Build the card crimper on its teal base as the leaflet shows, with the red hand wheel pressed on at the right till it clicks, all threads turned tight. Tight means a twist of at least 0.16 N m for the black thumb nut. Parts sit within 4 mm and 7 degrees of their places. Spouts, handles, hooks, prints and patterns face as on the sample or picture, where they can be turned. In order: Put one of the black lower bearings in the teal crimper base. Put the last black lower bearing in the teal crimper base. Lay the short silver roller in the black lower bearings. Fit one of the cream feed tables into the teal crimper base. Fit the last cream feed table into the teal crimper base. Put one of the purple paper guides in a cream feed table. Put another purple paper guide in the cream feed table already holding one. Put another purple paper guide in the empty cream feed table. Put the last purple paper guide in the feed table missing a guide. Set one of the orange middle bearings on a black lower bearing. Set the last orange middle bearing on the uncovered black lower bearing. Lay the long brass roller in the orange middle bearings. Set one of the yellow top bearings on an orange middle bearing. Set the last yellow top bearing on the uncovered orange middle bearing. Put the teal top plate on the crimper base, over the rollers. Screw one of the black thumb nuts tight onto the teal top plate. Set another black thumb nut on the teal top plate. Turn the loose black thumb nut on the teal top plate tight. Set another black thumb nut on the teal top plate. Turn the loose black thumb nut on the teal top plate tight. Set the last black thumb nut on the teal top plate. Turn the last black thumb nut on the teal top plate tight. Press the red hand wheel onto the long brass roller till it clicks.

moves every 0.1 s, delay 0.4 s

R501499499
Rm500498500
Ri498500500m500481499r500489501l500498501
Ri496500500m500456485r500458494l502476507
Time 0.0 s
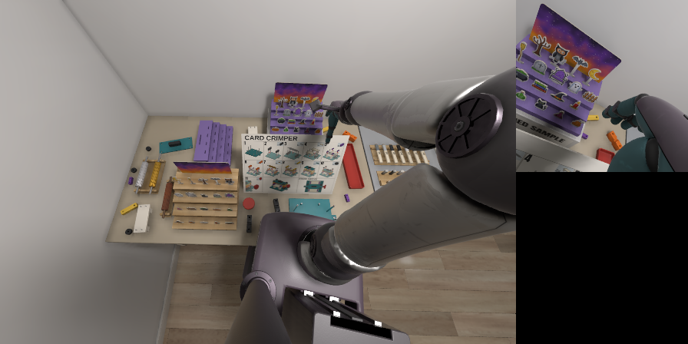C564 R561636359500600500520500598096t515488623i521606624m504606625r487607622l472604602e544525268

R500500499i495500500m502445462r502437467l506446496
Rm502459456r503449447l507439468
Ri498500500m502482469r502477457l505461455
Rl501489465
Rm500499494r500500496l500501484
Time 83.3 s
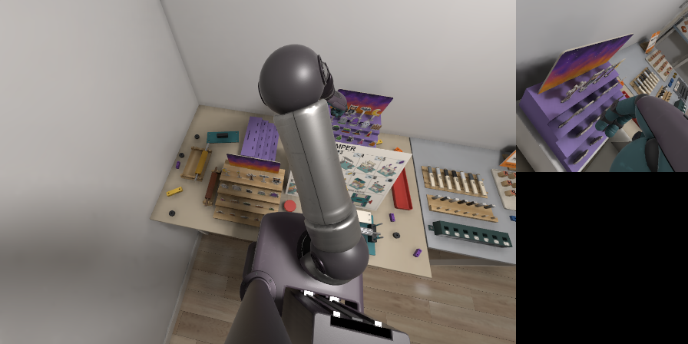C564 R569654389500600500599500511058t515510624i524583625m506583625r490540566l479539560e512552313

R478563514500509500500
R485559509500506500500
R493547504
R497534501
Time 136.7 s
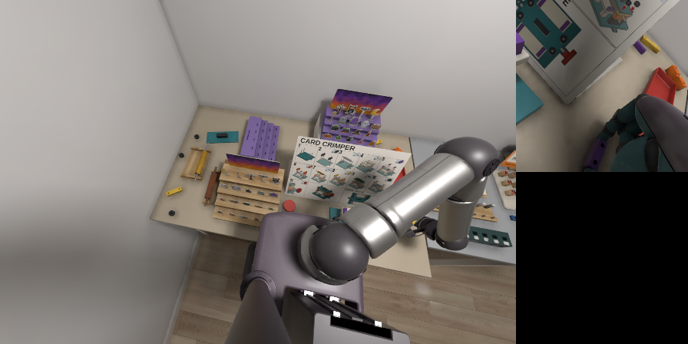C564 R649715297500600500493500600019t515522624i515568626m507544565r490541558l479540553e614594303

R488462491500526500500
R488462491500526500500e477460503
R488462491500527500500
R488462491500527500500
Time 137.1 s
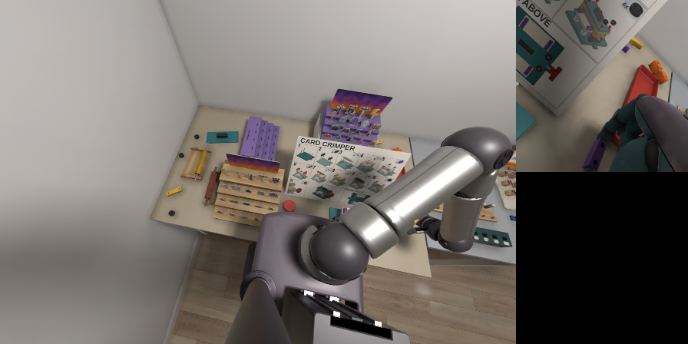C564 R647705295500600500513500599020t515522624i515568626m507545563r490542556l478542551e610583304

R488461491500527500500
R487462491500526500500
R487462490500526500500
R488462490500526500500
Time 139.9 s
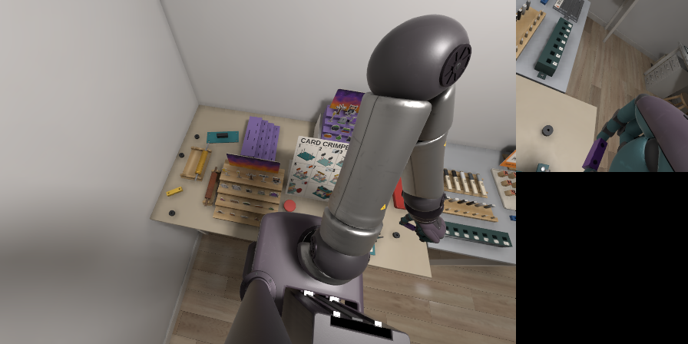C564 R624662277501600500587500451020t515522624i515568626m507545562r490542556l478542551e548540308

R490526490500527500500e518522520
R489526490500527500500e519523519
R489526491500527500500
R489526491500527500500
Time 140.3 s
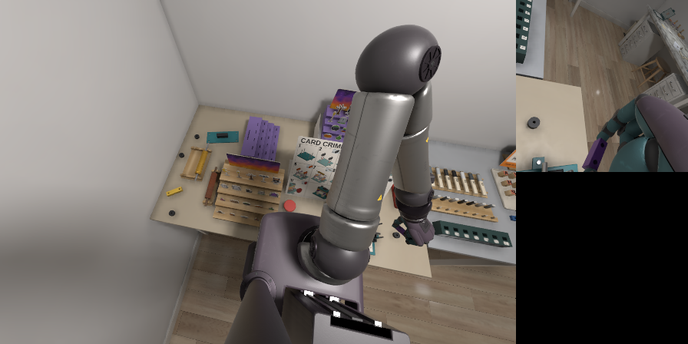C564 R620668275501600500570500428020t515522624i515568626m507545562r490542556l478542551e549547316

R489527491500526500500
R489527490500526501500
R489527490500526501500
R489526490500527500500
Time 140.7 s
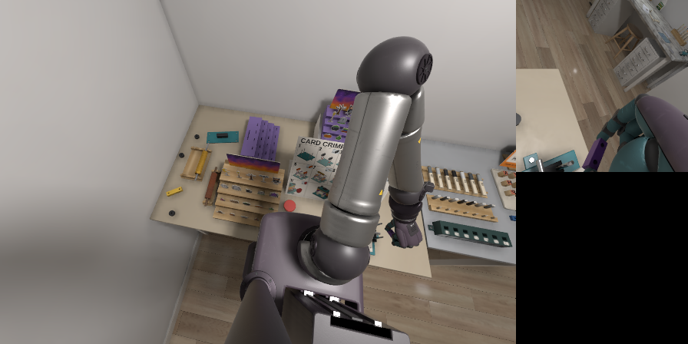C564 R617677272501600500546500411020t515522624i515568626m507545562r490542556l478542551e554554322

R489526491500527500500
R489526491501526500500
R492524493501520500500
R495522495501513500500
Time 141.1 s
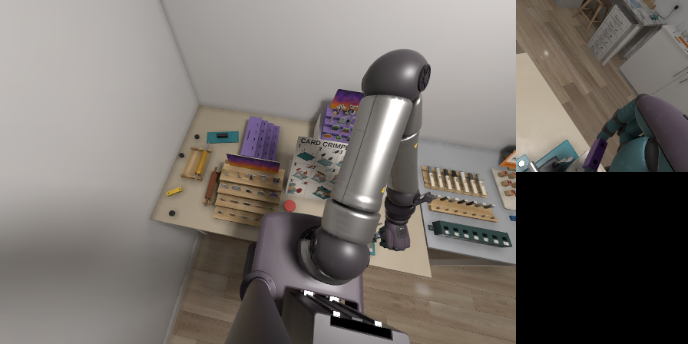C564 R613685270500600500520500402020t515522624i515568626m507545562r490542556l478542551e561562326

R497515497
hold
hold
hold
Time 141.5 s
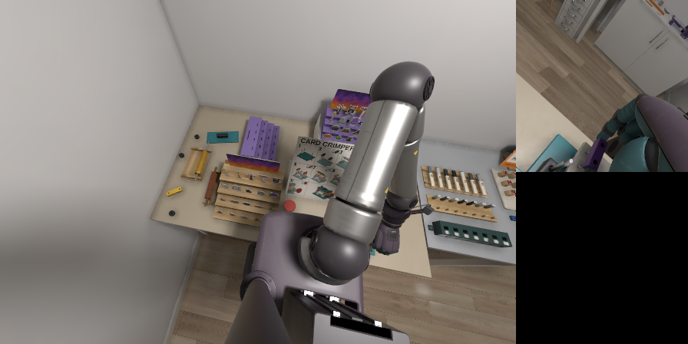C564 R610693267501600500494500400020t515522624i515568626m507545562r490542556l478542551e569569328

hold
R500500499
R500502498
R499504498500501500500
R499506498
R499506499
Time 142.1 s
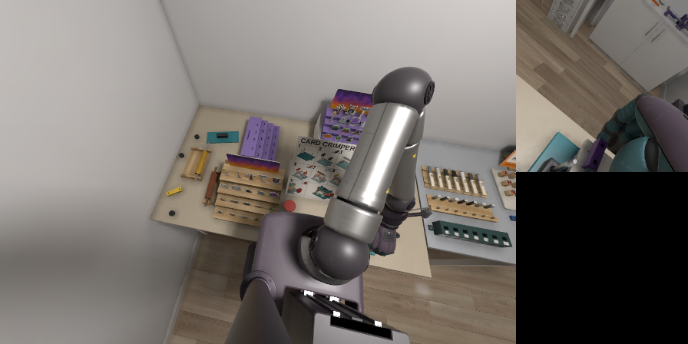C564 R610696267501600500491500400020t515522624i515568626m507545562r490542556l478542551e572572329

R499507499
R499507499
R499507499
R500507499
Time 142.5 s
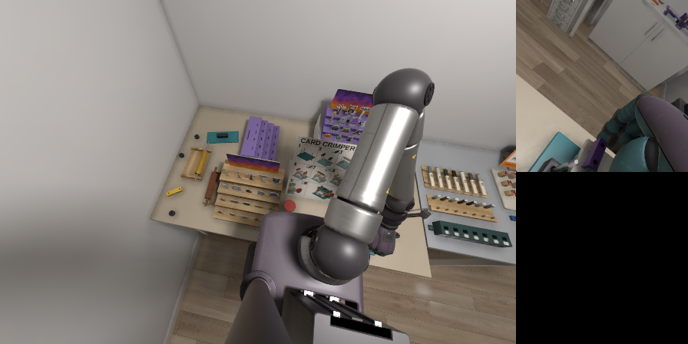C564 R610697267501600500490500401020t515522624i515568626m507545562r490542556l478542551e573573329

hold
hold
hold
hold
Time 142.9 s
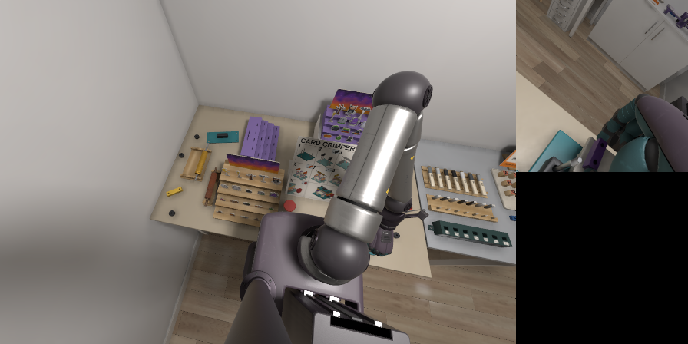C564 R610699267501600500490500401020t515522624i515568626m507545562r490542556l478542551e574575330

R500501499
R500502499
hold
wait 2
Rt501509498i500492498r500501500
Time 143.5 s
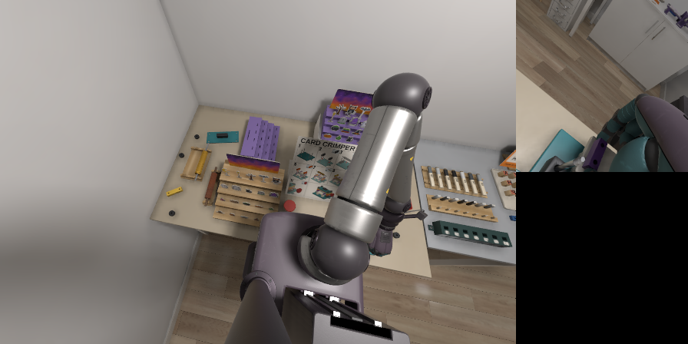C564 R610700267501600500490500401020t515522624i515568626m507545562r490542556l478542551e574576330

Rt500503500i500497500
Rt500499500i500501500r500499500
R499500499t500497500i501503500r500499500
Rt500495500i501505500
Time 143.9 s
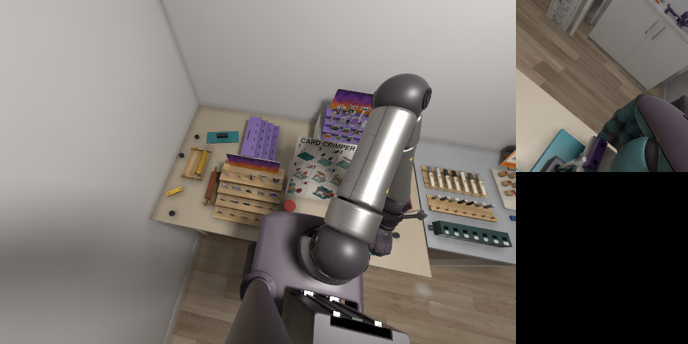C564 R610701267501600500490500401020t515522624i515568626m507545562r490542556l478542551e575576330

Rt500494500i500508500m500499505r500500503l500499504
Rt500498500i500505500m500498507r500499504l500499503
Rm500499508r500499508l501498506
Rt500502500m500500506l500499503
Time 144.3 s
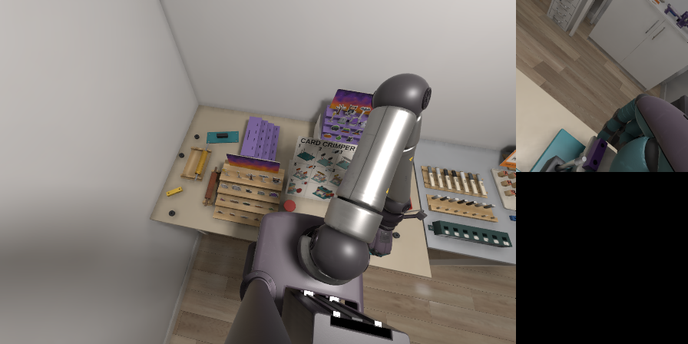C564 R610701267501600500490500401024t515520625i515571626m507545562r490542556l478542551e575577330

Ri500499500m500500505l500500503
Rr500500502l500500502
hold
hold
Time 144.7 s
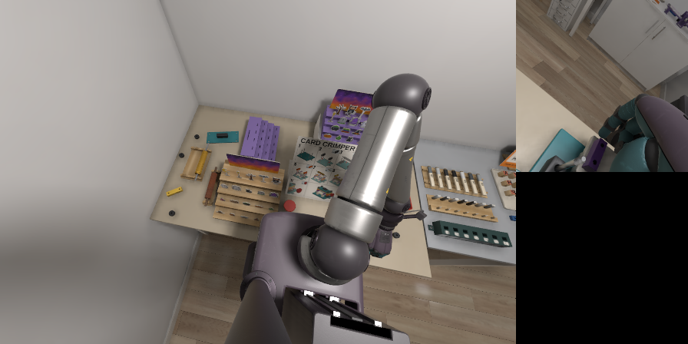C564 R610701267501600500490500401029t515517625i515577626m507544570r490540562l478540556e575577330

R500494499r500500501l501500501
R500487499
R500473499e488475492
R500460499e481465488
R500450499e474458484
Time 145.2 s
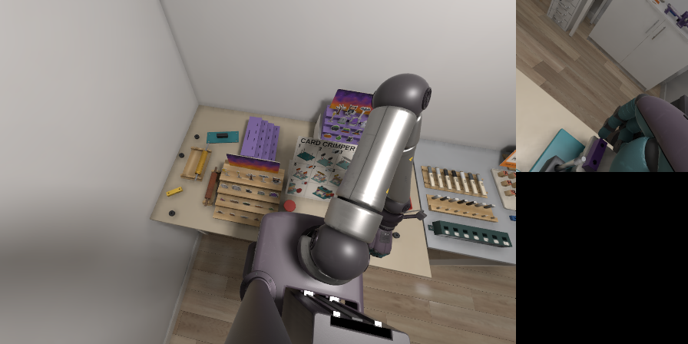C564 R610701267501600500490500401027t515518625i515576626m507543574r490540565l478540558e575577330

R499447499e471458482
R499456499e474465484
R499467499
R499481498
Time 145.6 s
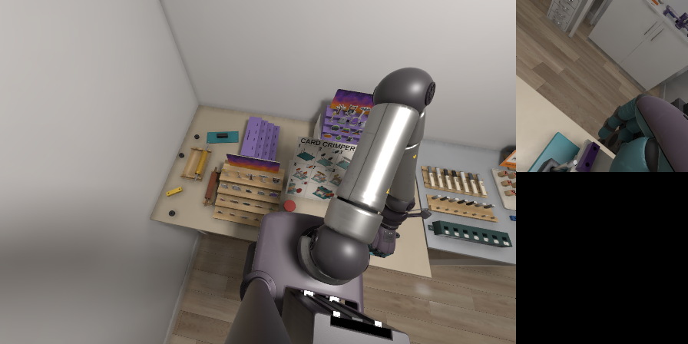C564 R610695267501600500490500401027t515518625i515576626m507543574r490540566l479540559e572571328

hold
R500496499
hold
hold
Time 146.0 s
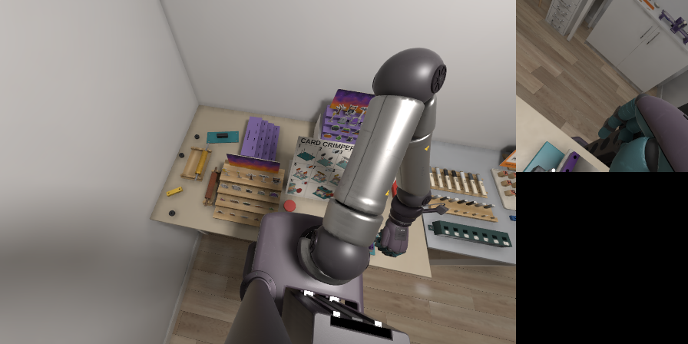C564 R610680267501600500490500401027t515518625i515576626m507543574r490540566l479540559e564559323

hold
hold
hold
hold
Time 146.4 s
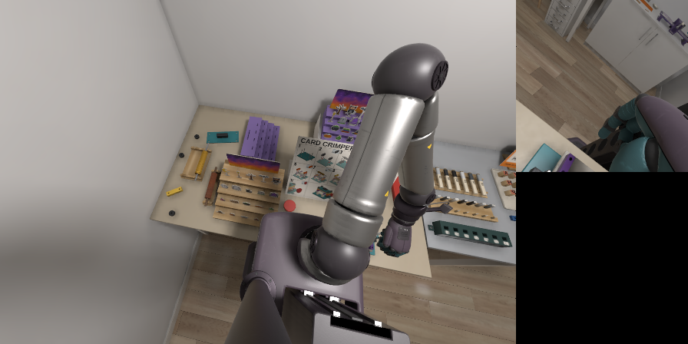C564 R610678267501600500490500401027t515518625i515576626m507543574r490540566l479540559e562557322

R501500498
hold
hold
R500500499
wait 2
B499498500
B495491500
B489481500
B483470500
B478461500
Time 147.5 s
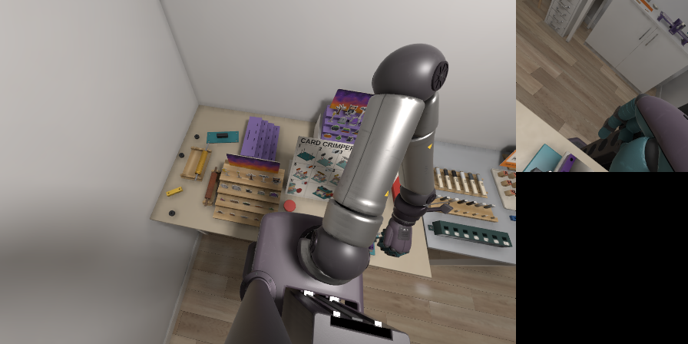C564 R610678267501600500490500401027t515518625i515576626m507543574r490540566l479540559e562557322

B474453500
B471447500
B469443500
B468440500
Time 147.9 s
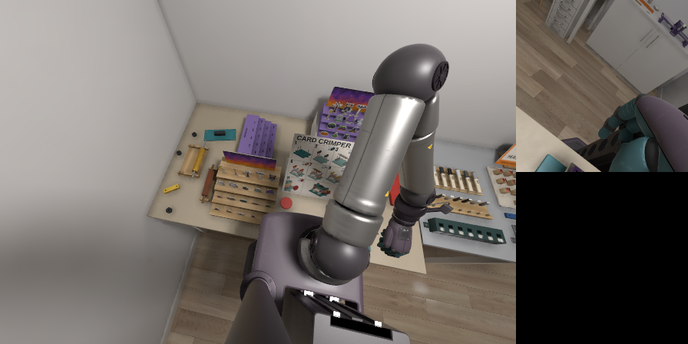C564 R611678266501600500490500401027t515518625i515576626m507543574r490540566l479540559e564557321

B467440500
B468441500
B469445500
B472450500
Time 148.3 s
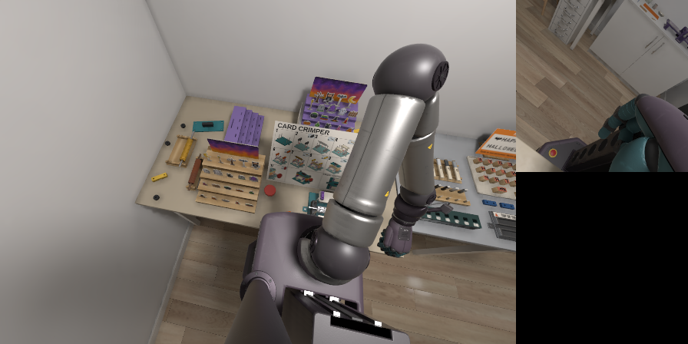C564 R610678266501600500490500401027t515518625i515576626m507543574r490540566l479540559e563557322

B476457500
B481464500
B486473500
B491484500
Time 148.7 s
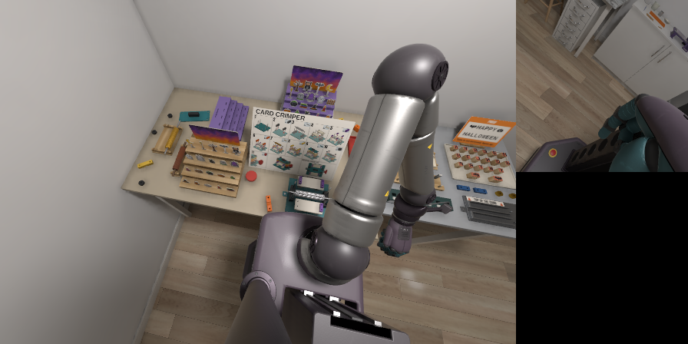C564 R610678267501600500490500401027t515518625i515576626m507543574r490540566l479540559e562557323

hold
hold
hold
hold
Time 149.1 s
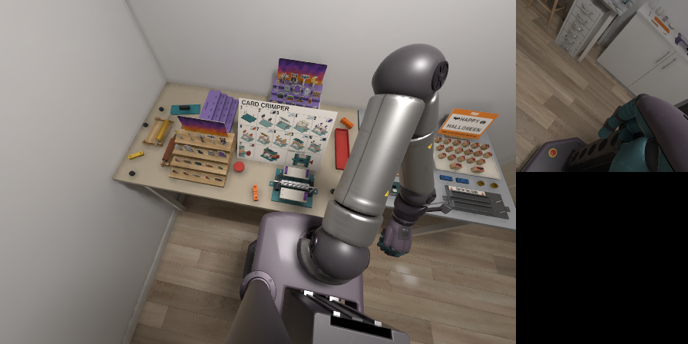C564 R610678267500600500490500401027t515518625i515576626m507543574r490540566l479540559e562557323

hold
hold
hold
hold
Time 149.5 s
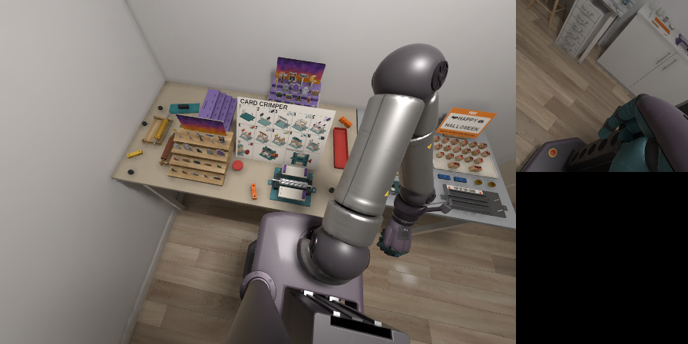C564 R610678267501600500490500401027t515518625i515576626m507543574r490540566l479540559e563557322

R499499505500497499500
R498499513500493499500t500506500i500493500
R496497526500486498500t500502499i500497499
R494497537500481497500t500507499i500493499m500500499r500500498
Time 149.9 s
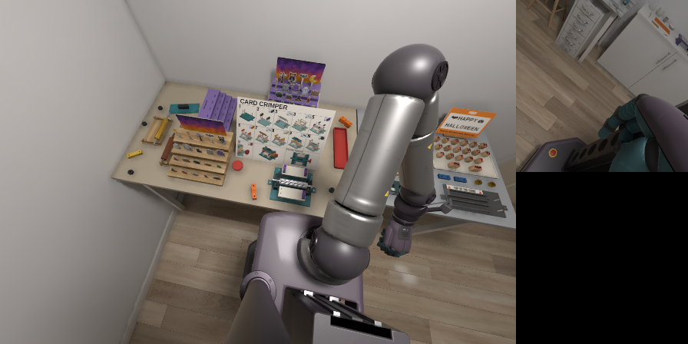C564 R610678267501600500490500401027t515518625i515576626m507543574r490540566l479540559e562557322

R493496545500476496500t500504500i500494500m499500500r500499500
R493496548501475495500i500496500r500499500
R493495549501474495500t500503500i500496500m500500501r500500501
R493495549502474495500t500504500
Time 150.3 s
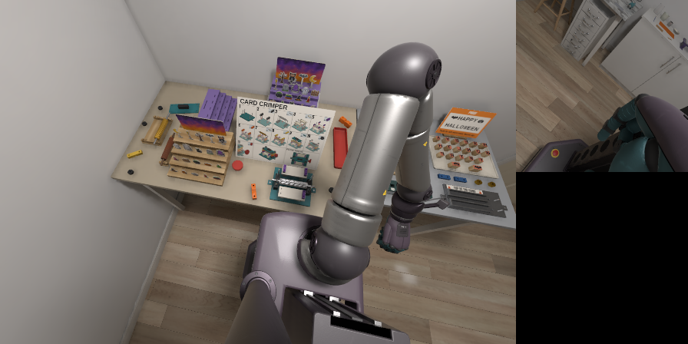C564 R610678270502600500496500400022t515521625i515572626m507543574r490540566l479540559e559557323

R494496550502473496500t500501500i500499500
R494496550502473496500t500505499i500495499m500500499r500500499
R494496550503473496500t500502500i500499500m500501500r500500499l500499501
R494496550503474496500t500503499i500497499m500500499l500499500
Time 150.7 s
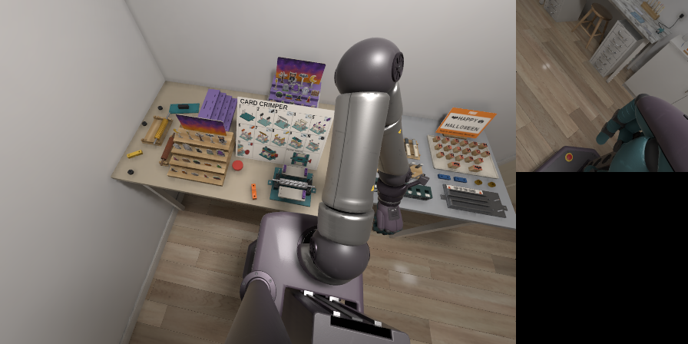C564 R608676284506600501521500402015t515525624i516567625m506543574r490540566l479540559e544556325

R494496549504474497500t500498500i500502500m500500501r500500501e473497491
R494496549504474497500t500503499i500497499m499500500r500501500e477497491
R494497549504474498500t501507499i501493499m500500497r500500497l501501498
R494498549504474498500t501509498i501491498r500500497l501500497
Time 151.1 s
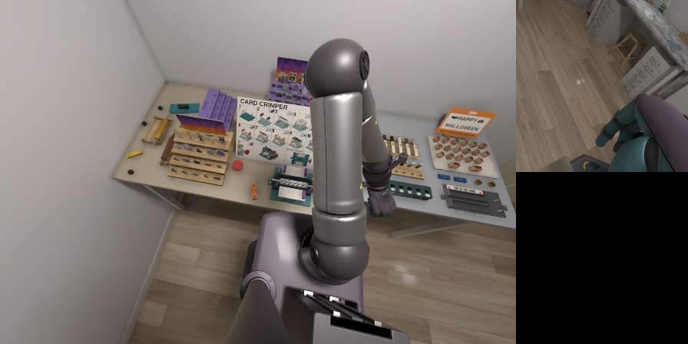C564 R607675300510599505548500412009t515529624i516563625m506543574r490540566l479539559e530556323

R494499549505473498500m500500497r500500497l501500497
R495499549505473498500t499494502i499507502m500500502r500500502l500500502
R495500550505473498500r500500502
R495500550505474498500
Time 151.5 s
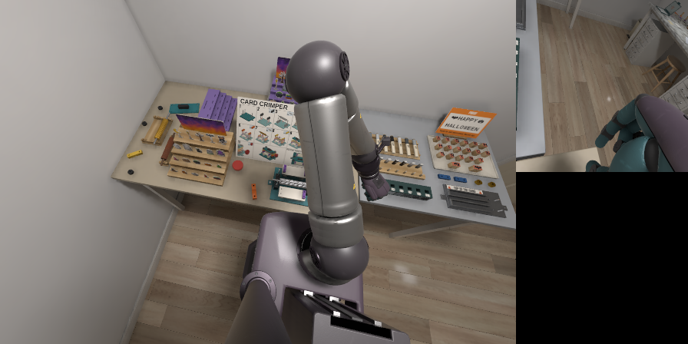C564 R605674316511599512570501429005t515532623i516561624m506544573r490540565l479539559e522555321

R495501549505474499500m500500502r500500501
R495501549505474499500m500500501
R496502549505474499500
R496503549505473499500
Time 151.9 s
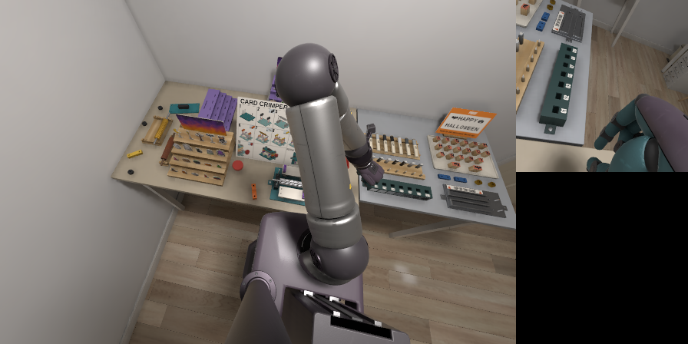C564 R603674332508598519587502451006t515532624i516561625m506544573r490540565l479539559e518556320

R496504549505473499500
R496505549505474500500
R496506549505474500500
R496506550505474500500
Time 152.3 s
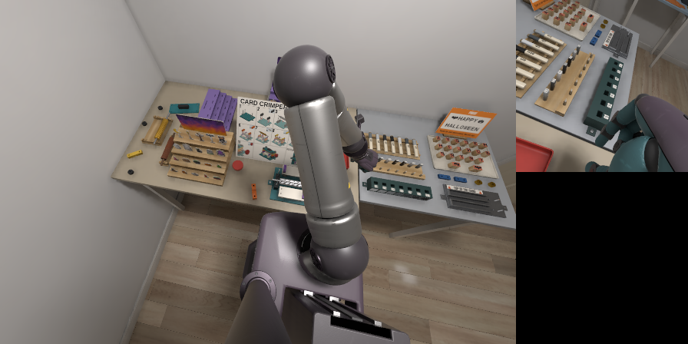C564 R601674347504597525597502477010t515529625i516564626m506544574r490540566l479539559e518557321

R496507550506473500500e525509513
R496507550506473500500e528510513
R496508549505474501500e531511513
R496509549505474501500e536511512
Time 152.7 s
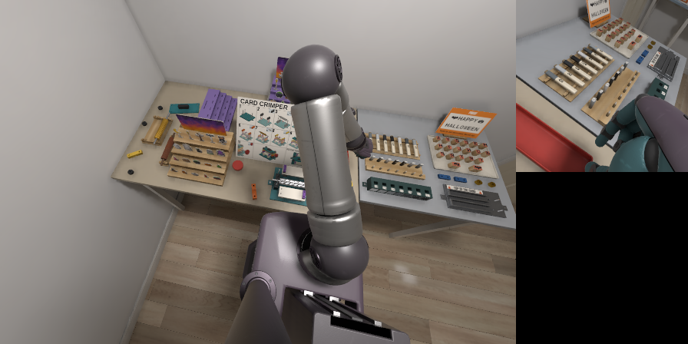C564 R600676363496595530600502505010t515529625i516564626m506544574r490540566l479539559e523558323

R497509549505474501500e541512512
R497510550505474502500e546513511
R497510550505474502500e551514509
R496511550504474503500e555517507
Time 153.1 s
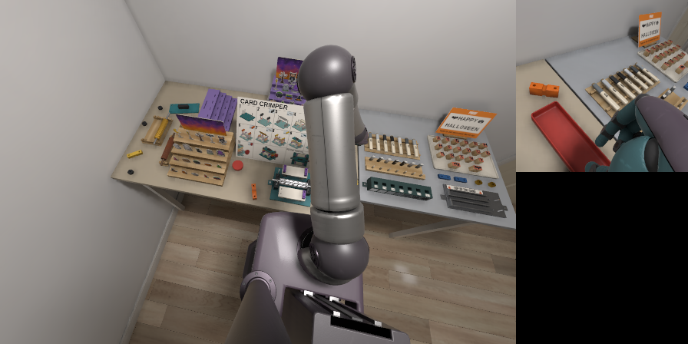C564 R598678379487594532594501533010t515529625i516564626m506544574r490540566l479539559e531561327

R496511550504473503500e557520505
R497510551504473504500e555526505
R497509551504474504500
R498510551504474504500
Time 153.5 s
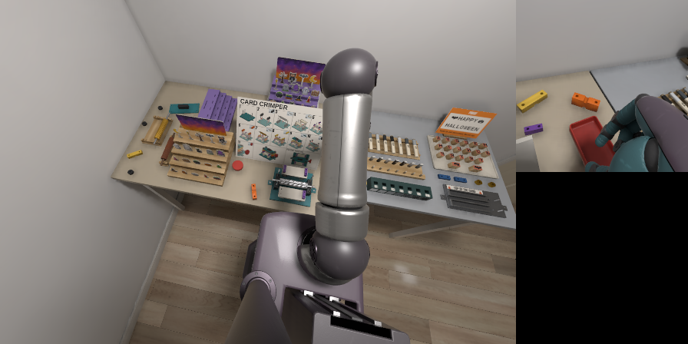C564 R596682395477592532581500558010t515529625i516564626m506544574r490540566l479539559e544564330

R497512551503474504500
R497516550502475504500
R497527544501478504500
R497536535501482503500
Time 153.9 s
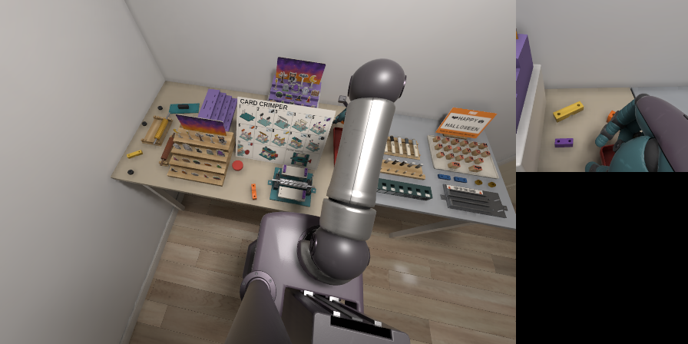C564 R594685411465590527561500579010t515529625i516564626m506544574r490540566l479539559e560571332

R497538522501488502500
R497531511501493501500
R498520504
hold
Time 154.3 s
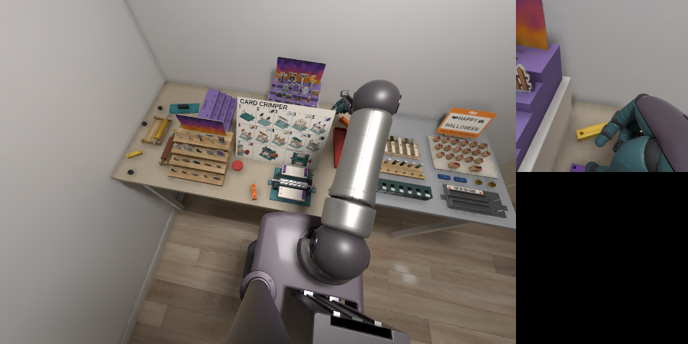C564 R593689426455588518538500592010t515529625i516564626m506544574r490540566l479539559e568588337

hold
hold
hold
hold
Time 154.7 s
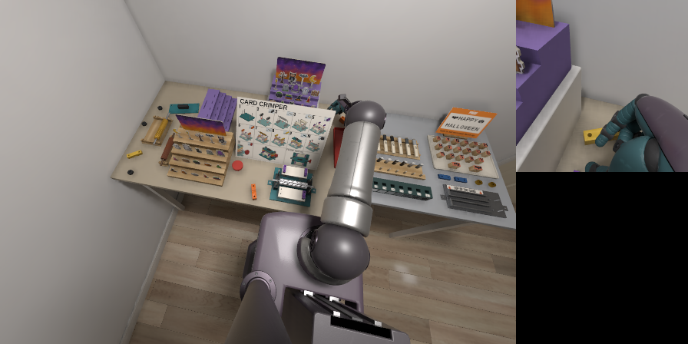C564 R592700432452587513528500596010t515529625i516564626m506544574r490540566l479539559e571604338

hold
hold
R499498499
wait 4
R499504497t500498500i499503500
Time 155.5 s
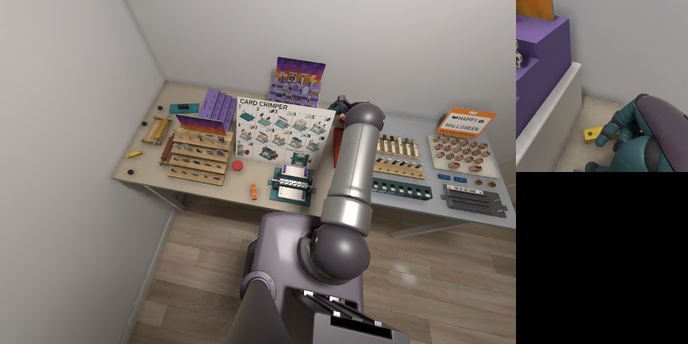C564 R592701432452587514528500596010t515529625i516564626m506544574r490540566l479539559e572606339

R497509496
R494520493
R492528491
R492532491
R494532493
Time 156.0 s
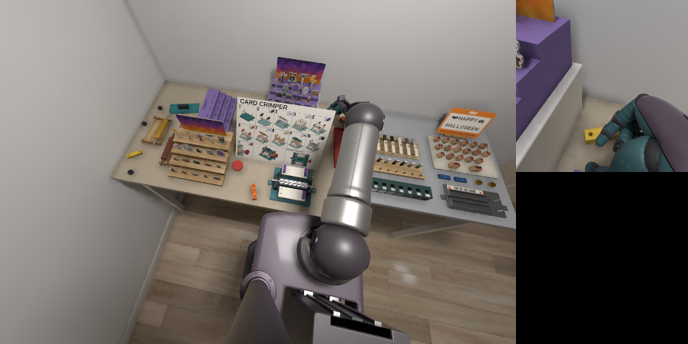C564 R592701432452587514528500596011t515528625i515565626m506544574r490540566l479539559e572605339

R497526495
R498519497
R499511498
hold
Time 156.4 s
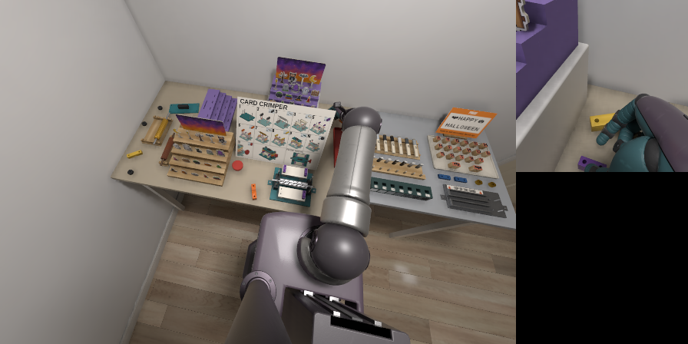C564 R590709430452587514528500596013t515527625i515566626m506544574r490540566l479539559e572609339

hold
hold
hold
hold
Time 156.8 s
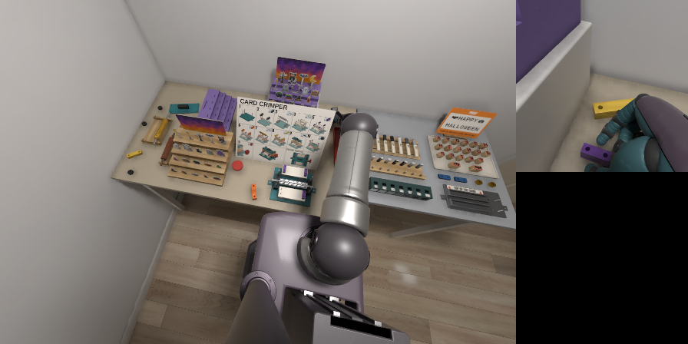C564 R589716429452587514528500596013t515527625i515566626m506544574r490540566l479539559e572615338

hold
R499500499
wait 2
Rt500506500i501494500
hold
Rt500506500i501494500
Rt499506500i500494500
R500500499t499506500i500494500
Rt499506500i501494500
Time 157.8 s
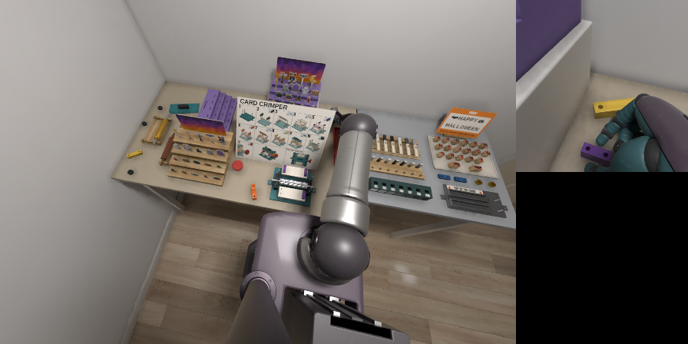C564 R589716429452587514528500596008t516531625i516562626m506544574r490540566l479539559e572615339

Rt499505498i501496498
Rt499509497i501492497m500500498r500500498l500500498
Rt500512495i502489495m500500497r500500497
Rm500500497l501500497
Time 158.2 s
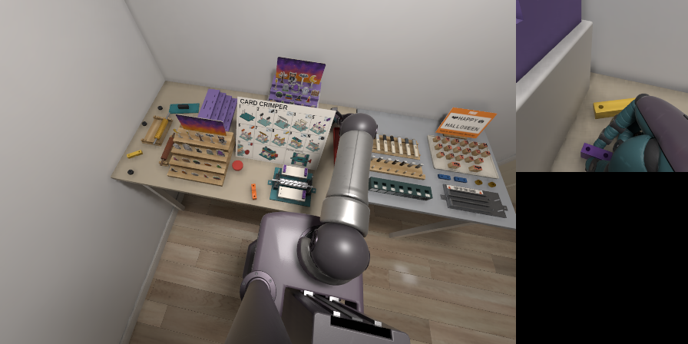C564 R589716429452587514528500596002t516534626i516558626m506544574r490540566l479539559e572615339

Rt500512496i502489496m500500497r500500497
Rm500500497r500500497l501501498
Rt500511497i501490497m500500497l500500498
Ri502489497m500500497r500500497l500500498
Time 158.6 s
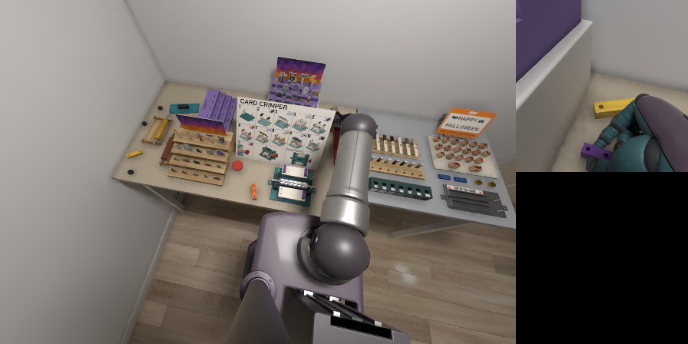C564 R589716429452587514528500596001t516535625i516557625m506544572r490540564l479539558e572615339

Ri501490497m500500497l500500498
Ri502489496m500500497r500501497l500501498
Rm500500497l500501498
R500497499t500510497i502490497m500500497l500501498
